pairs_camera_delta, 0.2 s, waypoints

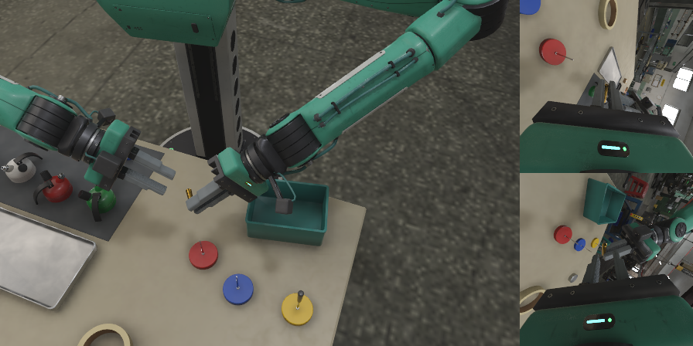R -171 14 725, 85 46 27, 53 -76 -38, 26. L -113 57 728, -81 53 24, -48 -36 -80, 8. Camera 791, 0 -58 -81

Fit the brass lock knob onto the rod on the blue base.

R: position x=+3 y=+1 z=+4 rotation rx=+8.8 ry=+7.4 rz=+1.5 | L: position x=+0 y=+0 z=+0 grip=-1
